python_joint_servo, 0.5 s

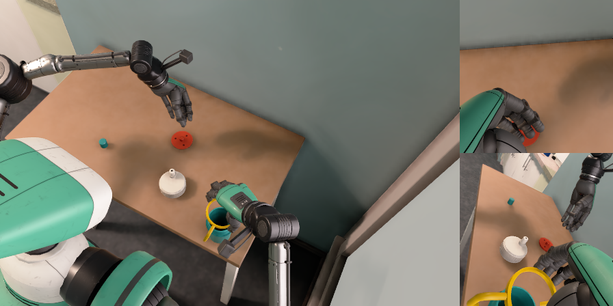R joints -29 75 72 131 127 -78 -27, 360 -255 988, 1 19 -98, 46 87 17, 71, tips 15 6 125, 21 91 125, 4 91 125, -12 87 122, -27 87 110. L joints 124 28 -93 86 107 -75 88, 553 -32 978, -38 -56 -74, -80 -20 57, 29, tips 15 -25 124, 21 -69 125, 4 -69 125, -12 -69 122, -28 -72 109. Torso joints 140. Base. Camera 39 -400 1856, 47 20 -86, 48 -88 5
right.servo_j([-0.498, 1.314, 1.261, 2.284, 2.212, -1.365, -0.467])
right.gripper.move(0.071)
right.move_thumb(0.015, 0.006, 0.125)
right.move_index(0.021, 0.091, 0.125)
right.move_middle(0.004, 0.091, 0.125)
right.move_ring(-0.012, 0.087, 0.122)
right.move_little(-0.027, 0.087, 0.110)
left.servo_j([2.164, 0.485, -1.627, 1.501, 1.871, -1.307, 1.541])
left.gripper.move(0.029)
left.move_thumb(0.015, -0.025, 0.124)
left.move_index(0.021, -0.069, 0.125)
left.move_middle(0.004, -0.069, 0.125)
left.move_ring(-0.012, -0.069, 0.122)
left.move_little(-0.028, -0.072, 0.109)
torso.move(0.140)
base.move(0.000, 0.000, 0.000)

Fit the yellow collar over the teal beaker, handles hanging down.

right.servo_j([-0.518, 1.394, 1.228, 2.317, 2.115, -1.408, -0.511])
right.gripper.move(0.056)
right.move_thumb(0.015, 0.018, 0.125)
right.move_index(0.020, 0.083, 0.126)
right.move_middle(0.004, 0.088, 0.125)
right.move_little(-0.027, 0.089, 0.109)
left.servo_j([2.239, 0.416, -1.755, 1.629, 1.598, -1.326, 1.613])
left.gripper.move(0.030)
left.move_thumb(0.015, -0.024, 0.124)
left.move_middle(0.005, -0.069, 0.125)
